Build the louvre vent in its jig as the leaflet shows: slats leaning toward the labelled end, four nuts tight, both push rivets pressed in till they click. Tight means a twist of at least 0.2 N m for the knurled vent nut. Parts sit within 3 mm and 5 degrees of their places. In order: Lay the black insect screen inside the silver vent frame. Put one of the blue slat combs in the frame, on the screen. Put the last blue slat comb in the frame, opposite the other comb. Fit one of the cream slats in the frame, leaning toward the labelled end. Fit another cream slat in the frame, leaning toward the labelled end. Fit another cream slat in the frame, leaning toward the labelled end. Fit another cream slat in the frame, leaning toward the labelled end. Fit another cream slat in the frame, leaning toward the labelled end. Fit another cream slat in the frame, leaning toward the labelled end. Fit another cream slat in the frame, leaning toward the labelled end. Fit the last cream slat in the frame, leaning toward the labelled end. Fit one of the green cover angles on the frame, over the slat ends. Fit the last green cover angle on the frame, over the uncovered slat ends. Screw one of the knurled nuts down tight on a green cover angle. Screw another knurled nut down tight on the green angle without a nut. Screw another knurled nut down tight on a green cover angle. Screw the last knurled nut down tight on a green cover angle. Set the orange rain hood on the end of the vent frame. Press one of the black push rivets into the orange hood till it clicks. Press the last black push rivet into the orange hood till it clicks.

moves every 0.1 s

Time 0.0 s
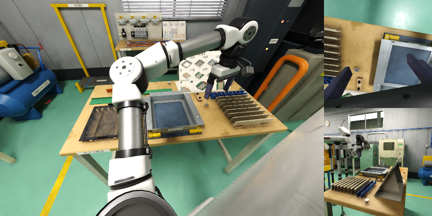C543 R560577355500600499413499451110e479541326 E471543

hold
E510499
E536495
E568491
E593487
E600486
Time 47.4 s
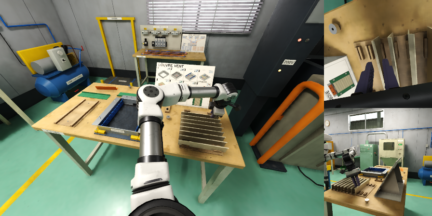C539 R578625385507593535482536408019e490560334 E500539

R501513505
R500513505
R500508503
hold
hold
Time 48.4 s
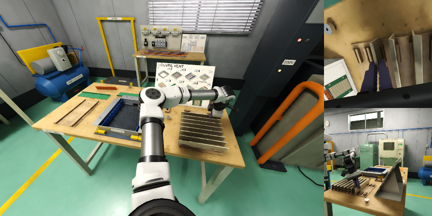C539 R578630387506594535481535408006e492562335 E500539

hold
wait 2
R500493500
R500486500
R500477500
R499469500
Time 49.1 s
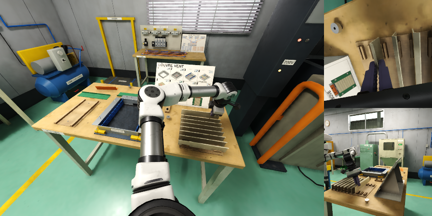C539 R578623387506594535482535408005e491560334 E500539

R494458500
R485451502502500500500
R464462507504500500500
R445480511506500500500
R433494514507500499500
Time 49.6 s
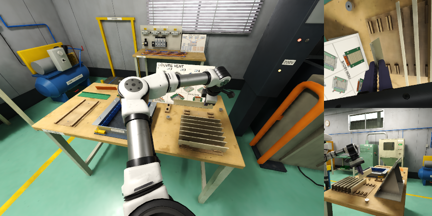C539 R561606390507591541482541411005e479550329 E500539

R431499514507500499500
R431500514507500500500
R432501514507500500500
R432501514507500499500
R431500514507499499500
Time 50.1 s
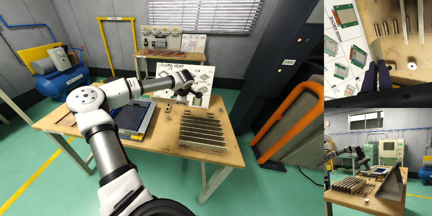C539 R526606397509585552483553417005e450551315 E500539

R431499514507499500500
R432500514507500500500
R431500514507500499500
R431500513508499499500
R431499513508499500500
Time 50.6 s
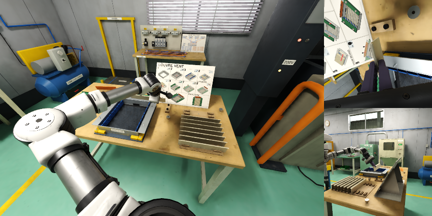C539 R490606404510577563484564425005e430557298 E500539

R433500513507500500500
R441503512506500499500
R452507509505499499500
R470513506503499500500
R485517503502500501500
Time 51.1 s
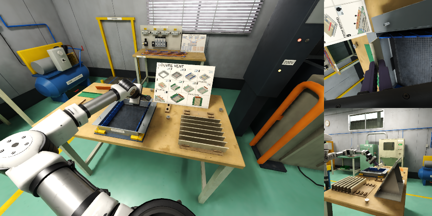C539 R466610408510571569485570430005e421566287 E500539

R496513501
R499505500
hold
hold
R500500500
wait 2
R501508500
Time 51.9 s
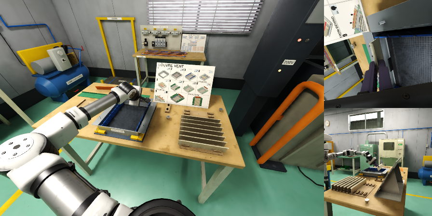C539 R465612408510571570484570431005e421567286 E500539

R502516499500500499500
R504518499
R503513499
R502509498500501499500
R499508496500502497500
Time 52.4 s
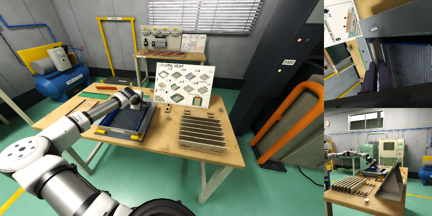C539 R467619408511571570485570431005e420571287 E500539

R497509494
R497510492
R498513496
R500513503
R502513509
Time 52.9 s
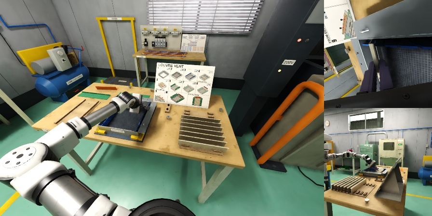C539 R466623406514570570486572432007e419575285 E500539

R502514511
R502514512
R502513512
R502509508499500500500
hold
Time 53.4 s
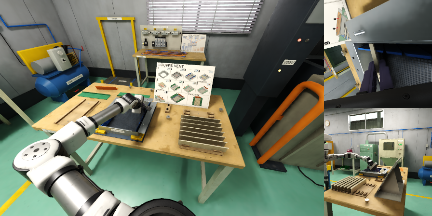C539 R467629412514570570486571431008e421578290 E500539

hold
R500500500500500500500
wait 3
R500500500500500500510
R500500500500500500506
hold
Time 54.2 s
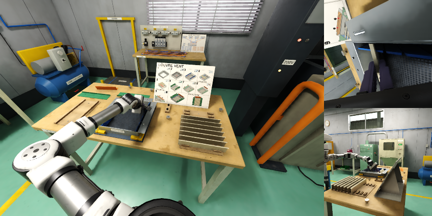C539 R467629412514570570486571431007e421578289 E500539

hold
hold
hold
hold
hold
R499492492499500500500
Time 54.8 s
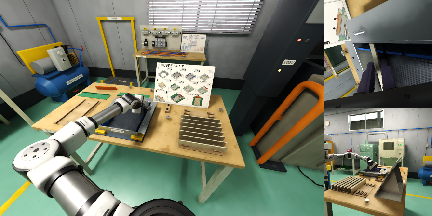C539 R467629412514570570486571431013e421578289 E500539

R498481485
R499464484
R504456487499500500505
R526463486497500501500
R549478483494500501500
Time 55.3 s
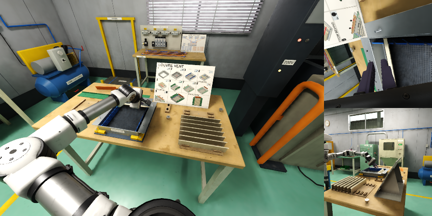C539 R470613405513572568486570430013e420568285 E500539

R565492481493501501500
R568499481493500501500
R569502481493500502500
R569502481492500502500
R569502481492500501500
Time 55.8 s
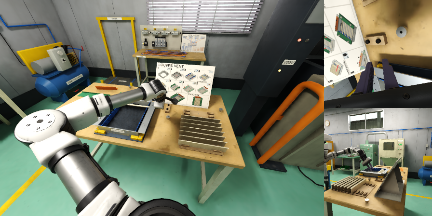C539 R505611395511580559484560421018e432557300 E500539

R569503481492500501500
R569503481493500501500
R569502481493500502500
R569502480493501502500
R569502480492501501500
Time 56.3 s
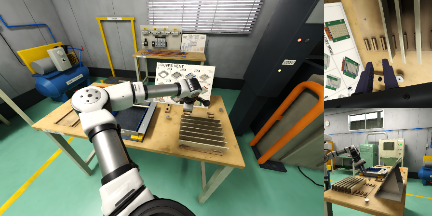C539 R540612385509588547482548414018e454552319 E500539

R568502481492500501500
R567502481493500501500
R561504482494500501500
R550507485495500501500
R531514491496500500500
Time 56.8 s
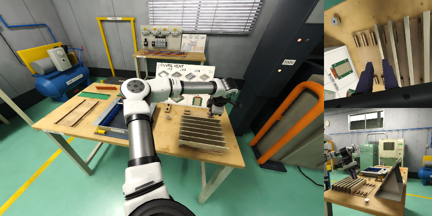C539 R572614376507593537482537409018e482552330 E500539

R515518496
R504514499
hold
hold
hold
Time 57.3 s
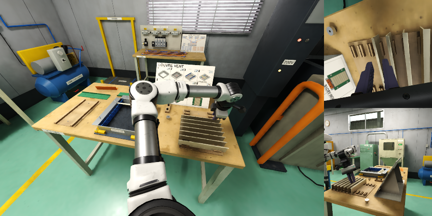C539 R576619375507593535482536408018e486555332 E500539

hold
R501508504500500501500
R501516508499500501500
R501519509
R501516507
R502514505
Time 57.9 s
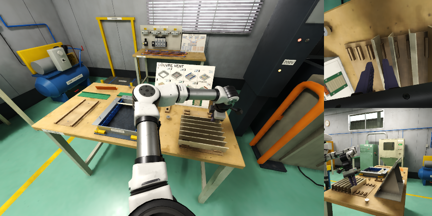C539 R577626378506594534481534408018e487559333 E500539

R501512504
R500508502
hold
hold
R500500500500500500481
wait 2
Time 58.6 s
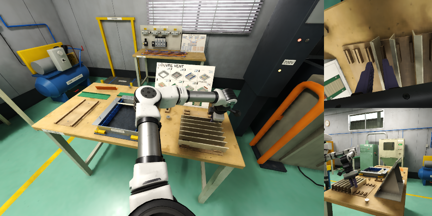C539 R577629379506594534481535408018e488561334 E500539

hold
hold
hold
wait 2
R500493500
R500486500
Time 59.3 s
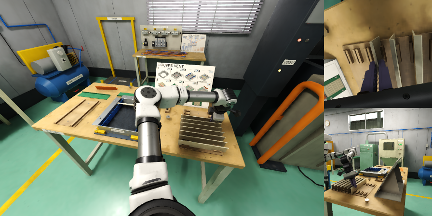C539 R577628379507594534481535408005e488560334 E500539

R500477500
R499470500
R494457502
R485451503502500501500
R465462507504500500500e468487489
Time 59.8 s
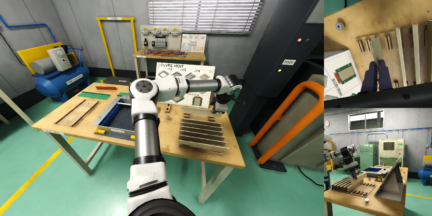C539 R574610380506593535481536408005e485552331 E500539

R445480511506500499500e448505488
R433495515507500499500e438511483
R431499515507500499500e441507477
R432500513507500500500e443505472
R431500513507499500500
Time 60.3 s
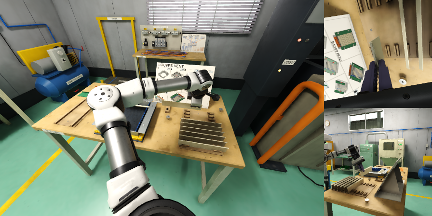C539 R542605386508588546482547413005e456554321 E500539

R431500514508499500500
R431500514508500499500
R432500514507500499500
R432500514507499499500
R432500514507499500500
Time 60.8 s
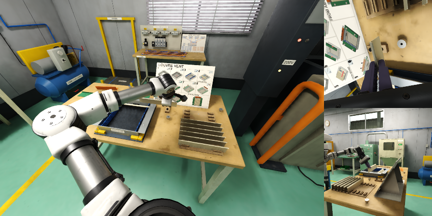C539 R510605392509582556483557419005e433560302 E500539

R431500514508500500500
R431500513508500499500
R433500513507500499500
R441502512506499500500
R453506510506499500500
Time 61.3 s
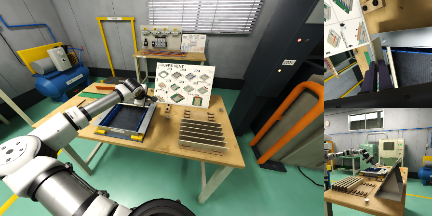C539 R473606400511573567484568428005e420568284 E500539

R470513506
R485518503502500500500
R496513501
R499505500
hold
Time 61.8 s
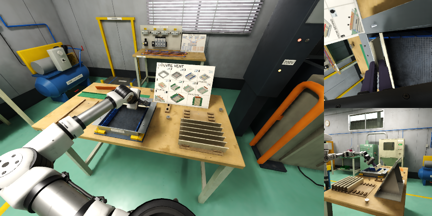C539 R464612401511571570485571431005e417574280 E500539

hold
hold
R500508499
R500516499
R502518500
R503513500500501499500
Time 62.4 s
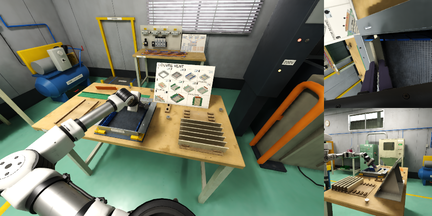C539 R465617401511571570485571431005e417576280 E500539

R501510498499501498500
R498509495499501497500
R497509493
R498510492
R498513496
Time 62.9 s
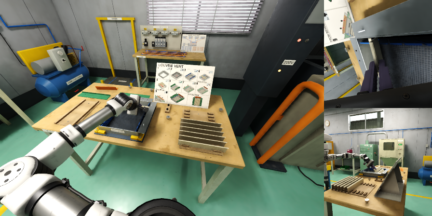C539 R464621399514570570486572432006e416580278 E500539

R500514502498500500500
R501513508
R502514511
R502514513
R503513512
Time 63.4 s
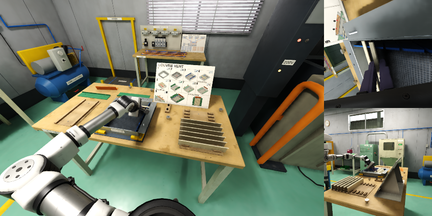C539 R465626402514570570486571431007e417583281 E500539

R502509508
hold
R501502502
hold
R500501500500500500500
hold
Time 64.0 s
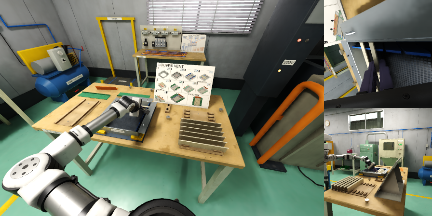C539 R465629404514570570486571431007e418584282 E500539

hold
hold
R500500500500500500500
hold
hold
hold
R500500500500500500510
R500500500500500500506
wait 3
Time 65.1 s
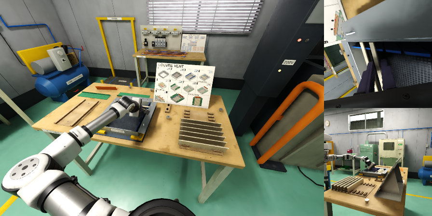C539 R465629404514570570486571431013e418584282 E500539

hold
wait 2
R499492492498500500500
R498481485
R498464484
R504456487500500500505
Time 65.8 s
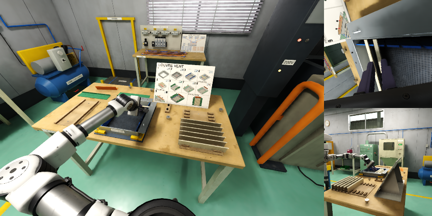C539 R464621400514571569486570430013e416579279 E500539

R526463486497501501500
R549478483494500501500
R564492482493500501500
R568499481493500502500
R569502481493500502500
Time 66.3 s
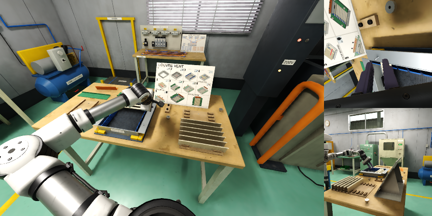C539 R488610391513577562485564424018e421567287 E500539

R569503481493500502500
R569503481493500501500
R569503481492500501500
R569502481492500501500
R569502481493500501500
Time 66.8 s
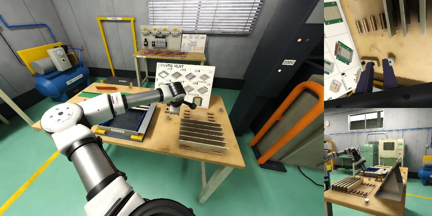C539 R524612382510585552484553417018e439559309 E500539

R569502480493500502500
R569502480493500502500
R569502481492501501500
R568503481493501501500
R561504483494500501500
